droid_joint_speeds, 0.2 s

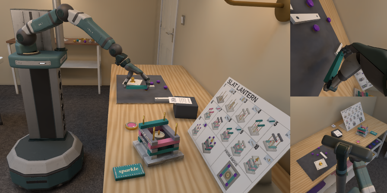R joints -66 56 70 10 -33, 373 677 83, 37 3 -93, -2 100 3, 96, tips 16 -19 119, 21 113 120, 4 112 122. Torso joints 615. Base. Camera 1597 566 545, -91 12 -39, 11 99 5

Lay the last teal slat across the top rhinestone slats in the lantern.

[-0.20, -0.53, 0.68, -0.17, -0.01, 0.00, 0.000, 0.000, 0.000, 0.000, 0.000, 0.000, 0.000, 0.000, 0.000, 0.000, 0.000, 0.000, 0.00]
